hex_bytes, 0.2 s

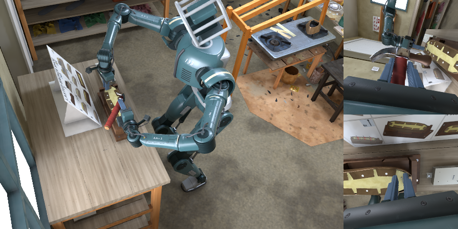R -262 1353 1302, -4 100 -2, -54 0 84, 13. L -157 1225 1068, -39 0 92, -1 100 0, 30. Base. Camera 1476, 5 77 64, 100 -7 0

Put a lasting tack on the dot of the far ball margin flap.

7F67F98737FA7DB7D0E18800800800800800800FFC800800800
